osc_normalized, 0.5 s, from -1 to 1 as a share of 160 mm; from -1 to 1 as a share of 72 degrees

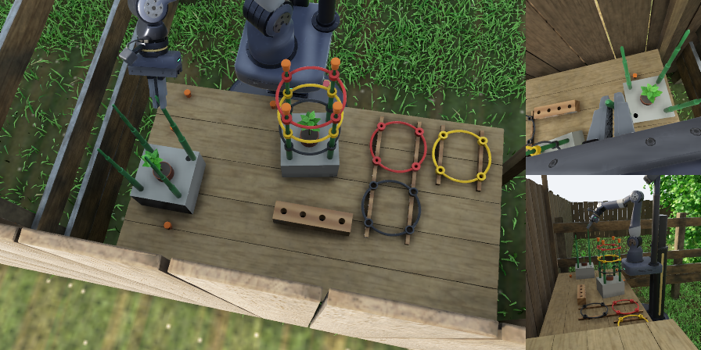R 449 -175 1144, 61 5 -79, 8 -100 0, 6. Base. Camera 898 245 2087, -31 -14 -94, -20 98 -8

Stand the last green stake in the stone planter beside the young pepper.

[-0.036, -0.112, -0.085, -0.001, 0.000, -0.030, 1.00, 0.000, 0.000, 0.000]
